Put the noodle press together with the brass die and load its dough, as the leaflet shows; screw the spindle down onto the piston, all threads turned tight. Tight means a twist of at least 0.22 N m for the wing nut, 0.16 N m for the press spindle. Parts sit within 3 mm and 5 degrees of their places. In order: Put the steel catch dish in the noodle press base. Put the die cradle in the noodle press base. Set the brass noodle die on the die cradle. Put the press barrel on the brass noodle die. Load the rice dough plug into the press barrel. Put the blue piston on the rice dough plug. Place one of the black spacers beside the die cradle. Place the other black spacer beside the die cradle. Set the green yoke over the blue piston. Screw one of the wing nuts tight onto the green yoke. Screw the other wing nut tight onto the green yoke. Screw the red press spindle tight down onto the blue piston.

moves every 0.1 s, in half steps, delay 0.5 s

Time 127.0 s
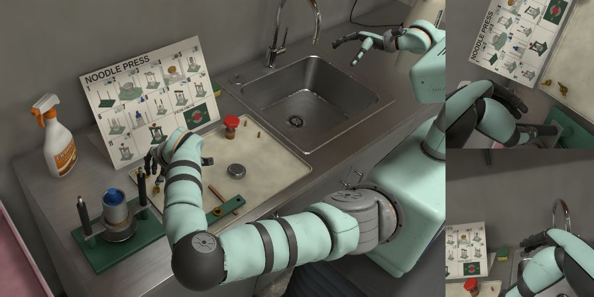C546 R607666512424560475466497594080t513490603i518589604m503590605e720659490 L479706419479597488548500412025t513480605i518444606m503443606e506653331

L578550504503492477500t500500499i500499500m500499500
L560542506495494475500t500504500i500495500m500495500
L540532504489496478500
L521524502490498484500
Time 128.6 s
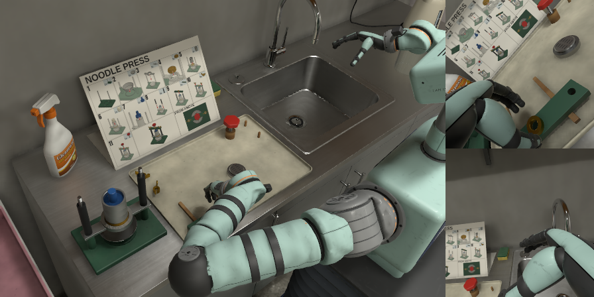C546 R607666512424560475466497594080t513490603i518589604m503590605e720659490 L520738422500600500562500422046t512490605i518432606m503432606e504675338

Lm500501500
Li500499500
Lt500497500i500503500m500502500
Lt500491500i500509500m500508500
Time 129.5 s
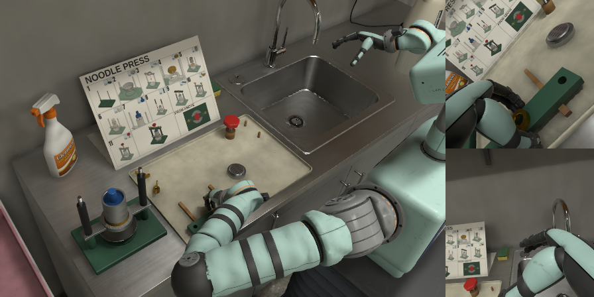C546 R607666512424560475466497594080t513490603i518589604m503590605e720659490 L519745422500600500562500422039t513486605i518435605m503435605e505681338

Lt502474491i500517495m500510497
hold
hold
hold
L502476498
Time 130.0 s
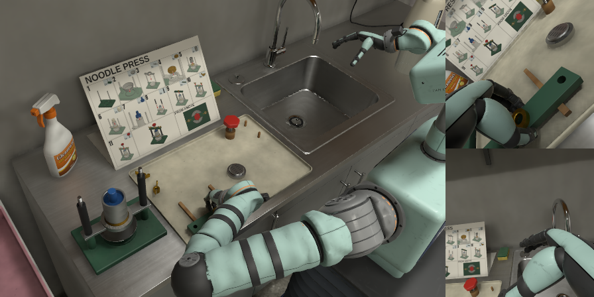C546 R607666512424560475466497594080t513490603i518589604m503590605e720659490 L519746422500600500562500422026t513480604i518441605m503441605e505681338

L502452498
L500422500500500500500
L500396500
L500386498e495422495
L495386497e500420492
L478392492e508422480
L461398488e518430470
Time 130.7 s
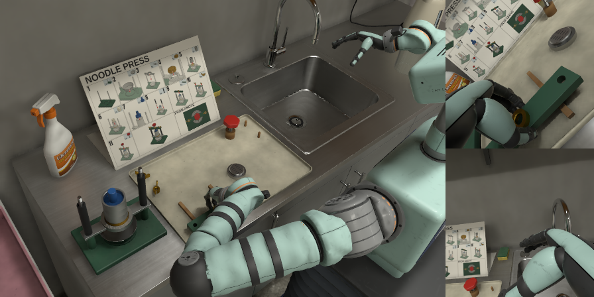C546 R607666512424560475466497594080t513490603i518589604m503590605e720659490 L519739422500600500562500422026t512480604i518441605m503441605e504675337

L443408483e524438460
L428424478e528450457
L416440477e526466466
L407450476e521474473
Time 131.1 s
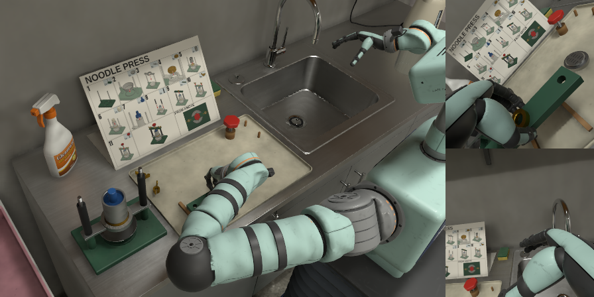C546 R607666512424560475466497594080t513490603i518589604m503590605e720659490 L519719422500600500562500422026t512480604i518441605m503441605e503662336

L405456475
L406460472
L406462472
L406460472
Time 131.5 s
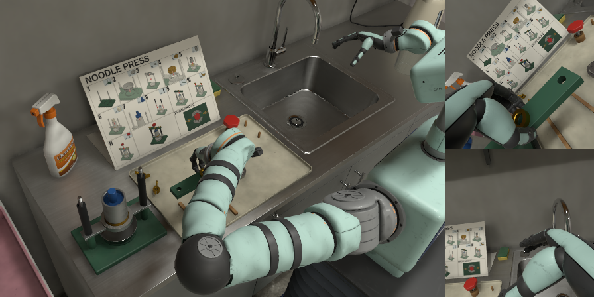C546 R607666512424560475466497594080t513490603i518589604m503590605e720659490 L506700419500600500562500422026t512480604i518441605m503441605e508649327

L406460472
L409464474498502502500
L424474479
L443488483500500502500
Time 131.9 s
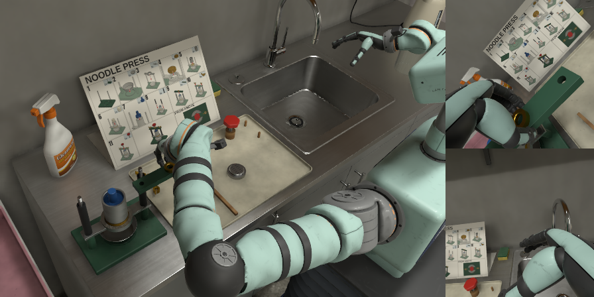C546 R607666512424560475466497594080t513490603i518589604m503590605e720659490 L482690413501600500562500422026t512480604i518441605m503441605e512644322

L465508489
L484522493
L497522496
L502514498
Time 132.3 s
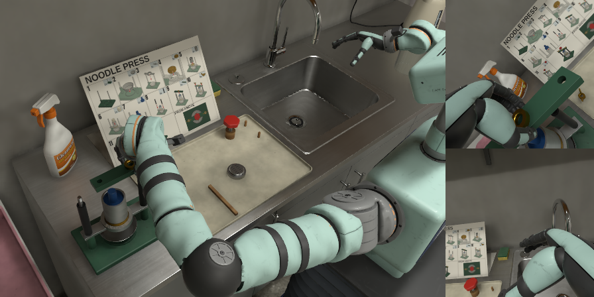C546 R607666512424560475466497594080t513490603i518589604m503590605e720659490 L463684408501600500561499421026t512480604i518441605m503441605e510646324

L504504499
hold
hold
hold
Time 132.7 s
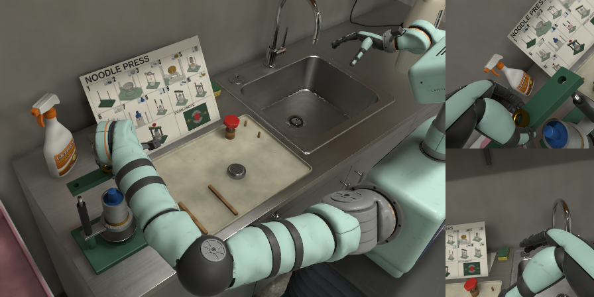C546 R607666512424560475466497594080t513490603i518589604m503590605e720659490 L453686406501600500561500421026t512480604i518441605m503441605e509648327

hold
hold
L506492501
hold
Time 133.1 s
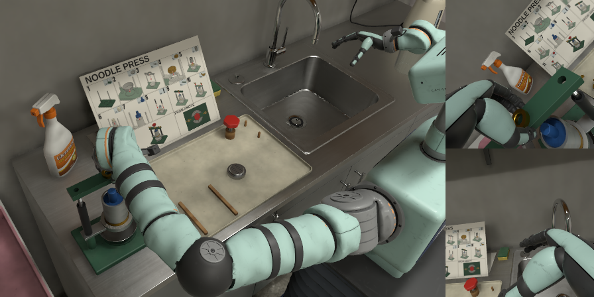C546 R607666512424560475466497594080t513490603i518589604m503590605e720659490 L453689406500600500561500421026t512480604i518441605m503441605e508649327

L504492499t504474491m501510496
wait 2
L504496499
L504498499498498502500
L504498499499498504500
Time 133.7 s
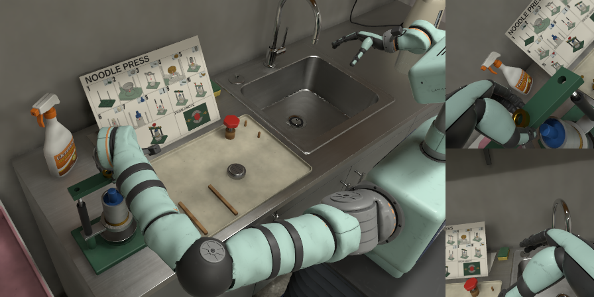C546 R607666512424560475466497594080t513490603i518589604m503590605e720659490 L453689406500600500561500421026t512480604i518441605m503441605e509649327

L504498499
L505500497498498502500
L505500497499498504500
hold
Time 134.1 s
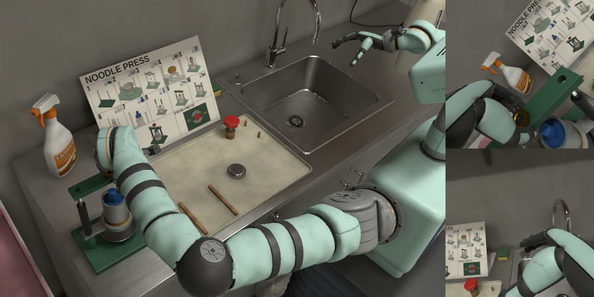C546 R607666512424560475466497594080t513490603i518589604m503590605e720659490 L453690406500600500562500421026t513480604i519441605m504441605e509649327

hold
hold
L504494499500504498500
L504494499500506498500
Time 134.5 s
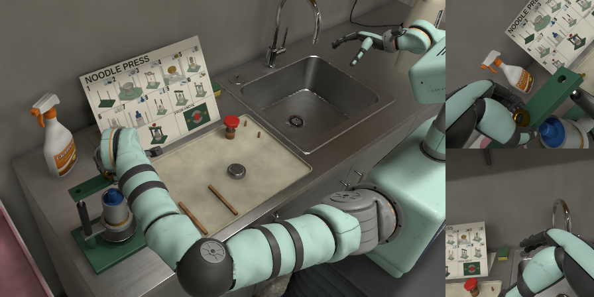C546 R607666512424560475466497594080t513490603i518589604m503590605e720659490 L454691406498600499563501422026t513480604i519441605m504441605e509649326

L502494500
L502496500
L504498499
L504500499
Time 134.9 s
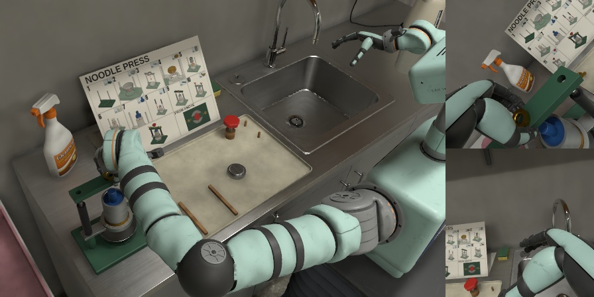C546 R607666512424560475466497594080t513490603i518589604m503590605e720659490 L454691406497600499563501422026t513480604i519441605m504441605e509649326

L504502499500500500500
L504502499
L504498499
hold
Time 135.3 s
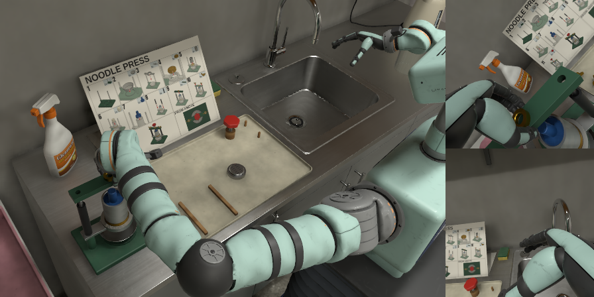C546 R607666512424560475466497594080t513490603i518589604m503590605e720659490 L453692406498600499561500421026t514480604i519441605m504441605e509649326

hold
L504496499
L504500497
L504506497
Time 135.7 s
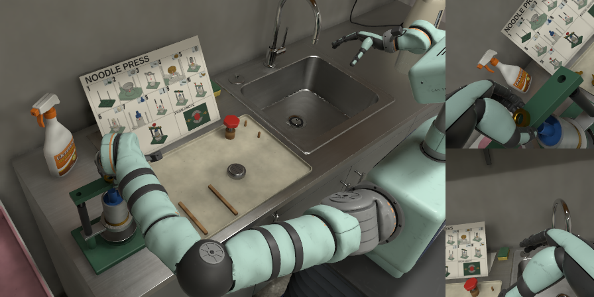C546 R607666512424560475466497594080t513490603i518589604m503590605e720659490 L453694406498600499561500421026t514480604i519441605m504441605e509650326

L504510499
L504504499
L502496500
hold
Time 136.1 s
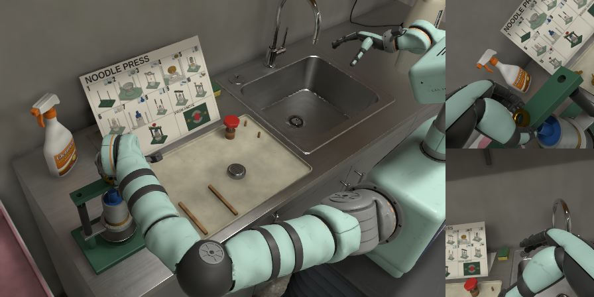C546 R607666512424560475466497594080t513490603i518589604m503590605e720659490 L454695406498600499561500421026t514480604i519441605m504441605e509650326

L504492499
L504494499
L504502499
L504508499t501474491
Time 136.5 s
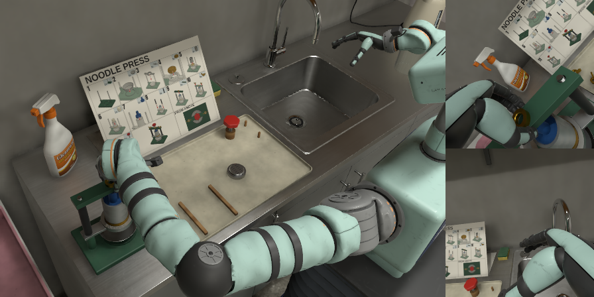C546 R607666512424560475466497594080t513490603i518589604m503590605e720659490 L453697406498600499561500421026t514480604i519441605m504441605e508651326

L504504499
hold
hold
L504494499t501480494i499513496m500507497
Lt500493499i499504499m500503499
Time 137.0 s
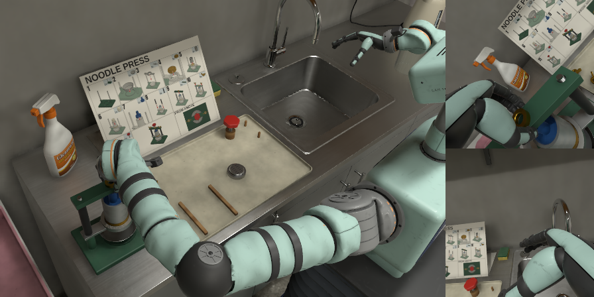C546 R607666512424560475466497594080t513490603i518589604m503590605e720659490 L453698406498600499561500421026t514480604i519441605m504441605e508651326

Lt500501500i500499500m500499500
L502490500t500501500i500499500m500499500
L502474500t500501500i501498500m500498500
L504458501500498500500i500499500m500499500
L511452514500492500500t500504500i500496500m500496500
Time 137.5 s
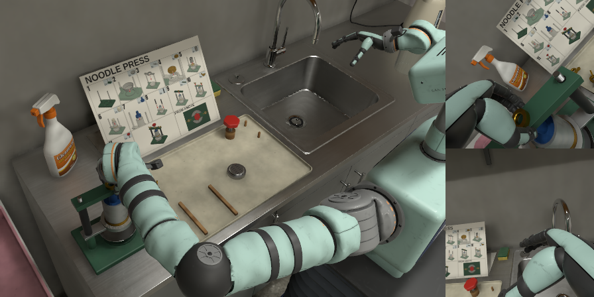C546 R607666512424560475466497594080t513490603i518589604m503590605e720659490 L454700406498600499561500421027t513480604i518441605m504441605e508652326

L519454531500486500500
L529466551500478500500t500505500i500495500m500495500
L539482570502470498500t500502500i499499500m500499500
L542490577502464500500e476500562
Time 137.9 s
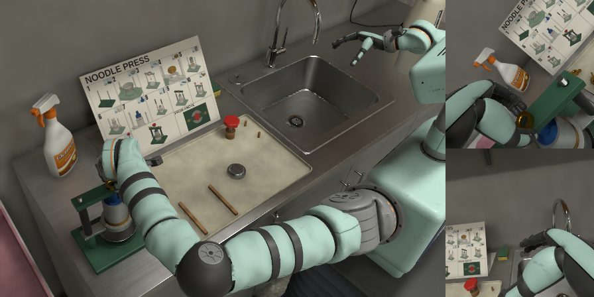C546 R607666512424560475466497594080t513490603i518589604m503590605e720659490 L454695406498600499561501421031t513482605i519439605m504439605e508650326

L543492581500464500500t500498500i499502500m500502500
L545500581502464500500t500494500i500502500m500501500
L545514579502464500500t500497500m500502500
L538536568502468500500t500496500i500503500
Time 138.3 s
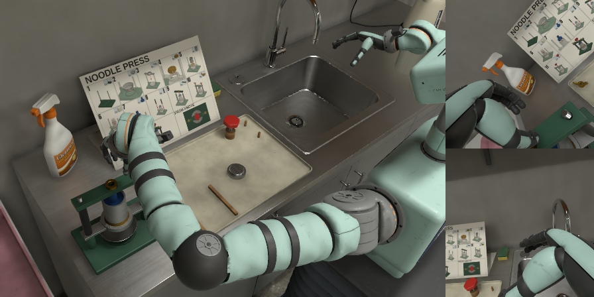C546 R607666512424560475466497594080t513490603i518589604m503590605e720659490 L460688417499600499574500432040t513487605i518435605m504434605e505650333

L530558555502474500500t500501500i500501500
L522578536502482500500t500501500
L512594520500490500500
L506600507
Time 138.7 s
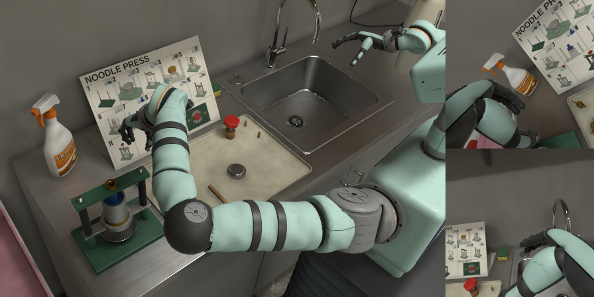C546 R607666512424560475466497594080t513490603i518589604m503590605e720659490 L468689433500600499588500453035t513484605i518437605m504436605e502650346

L504602497
L501598496
L502590498
L502572498
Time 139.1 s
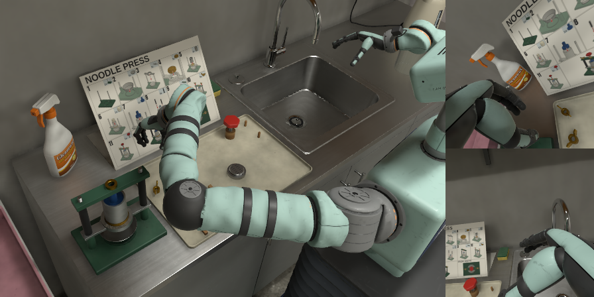C546 R607666512424560475466497594080t513490603i518589604m503590605e720659490 L474707445500600499595500469034t513484605i518438605m504437605e500659362

L502550498
L502532498
L502518498e501506504
L501508496
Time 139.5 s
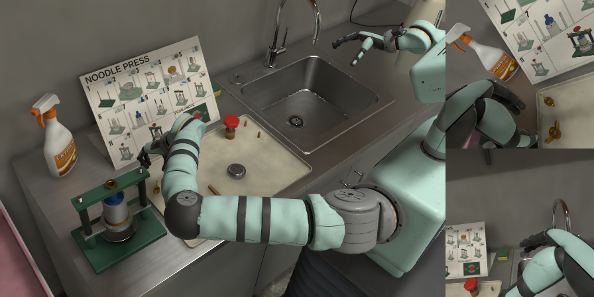C546 R607666512424560475466497594080t513490603i518589604m503590605e720659490 L474727445500600499595499469034t513484605i518438605m504437605e500668363

hold
hold
hold
hold
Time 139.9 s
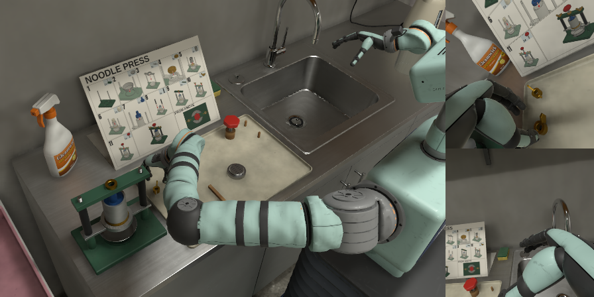C546 R607666512424560475466497594080t513490603i518589604m503590605e720659490 L475738445500600499595500469034t513484605i518438605m504437605e501675365

L500498498
L498498498
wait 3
L500512498t500498500i500501500
L500528498t501493499i500504500m500502500
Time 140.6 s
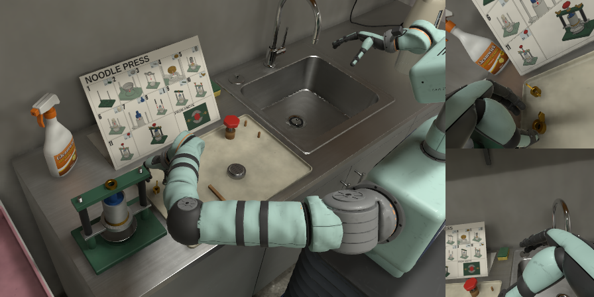C546 R607666512424560475466497594080t513490603i518589604m503590605e720659490 L474739445500600500595500469034t513484605i518438605m504437605e501675365

L500532498t500499500i500501500m499500500
L499530496t500496500i500503500m500502500
L502522498t500501500i500501500m500502500
L502514498t500498500i500502500m500501500
L502506498t500501500i500499500m500502500
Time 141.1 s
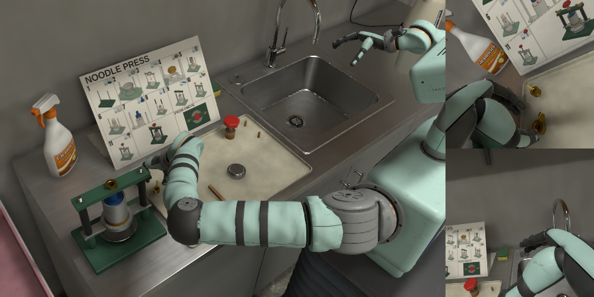C546 R607666512424560475466497594080t513490603i518589604m503590605e720659490 L474741445500600499595500469033t513483605i518438605m504437605e501677365

L502500498i500499500m500501500
hold
Lt500498500i500503500m500502500
Lt500495500i500505500m500505500
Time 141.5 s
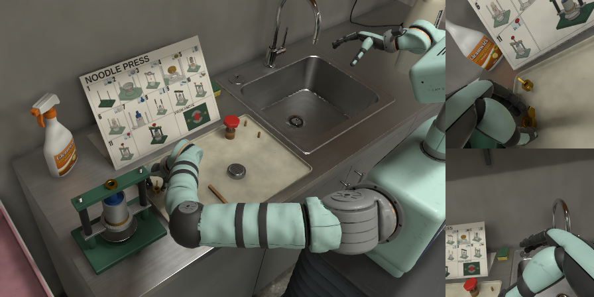C546 R607666512424560475466497594080t513490603i518589604m503590605e720659490 L474747445500600499595500469027t513480604i518441605m504439605e502680366

hold
Lt500496500i500505500m500505500
Lt499500500i500501500m500499500
Lt500496499i500503499m500501500
Lt500492498i500505498m500502499
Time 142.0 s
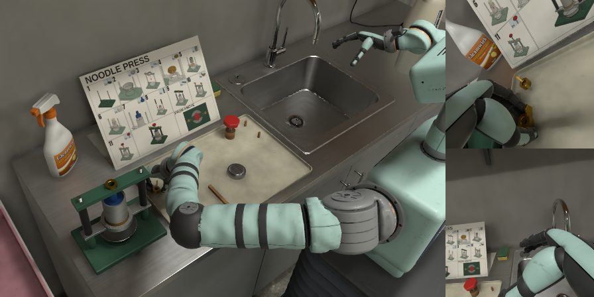C546 R607666512424560475466497594080t513490603i518589604m503590605e720659490 L474748445500600499595500469027t513480604i518441605m503441605e502680366

Lt501489497i500507498m500504499
Lt501492498i500505499
hold
Lt500493498m500504499
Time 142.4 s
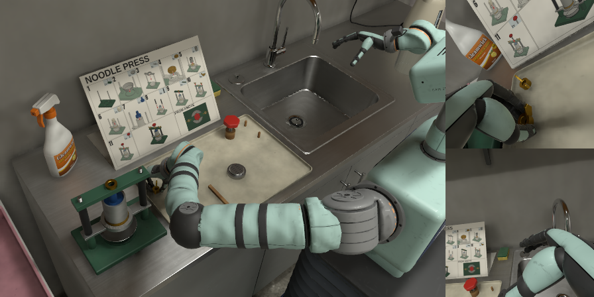C546 R607666512424560475466497594080t513490603i518589604m503590605e720659490 L474748445500600500595500469018t513476605i518446605m503445605e502680366

Lt500492498i499505499
hold
L500494498
L500478498i500506498
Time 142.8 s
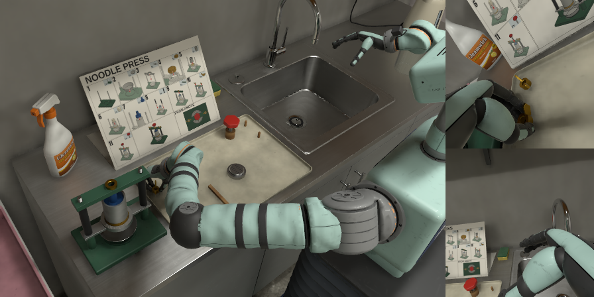C546 R607666512424560475466497594080t513490603i518589604m503590605e720659490 L474748445500600500595500469014t513473604i518448605m503446605e502680366

L502456498t500491497
L502428498
L502406498
L499396496500502500500e492440489
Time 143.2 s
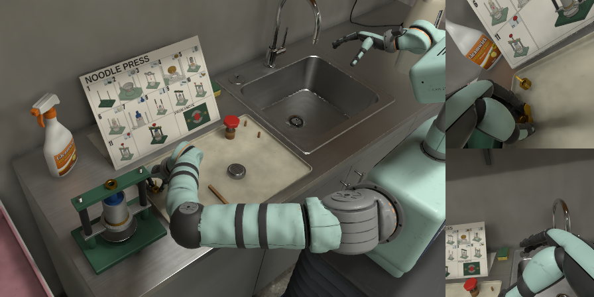C546 R607666512424560475466497594080t513490603i518589604m503590605e720659490 L474748445500600500595500469014t513474604i517448605m503446605e502680366

L499394494500506500500
L499398484500516500500
L497404476500524498500
L496416470500530498500
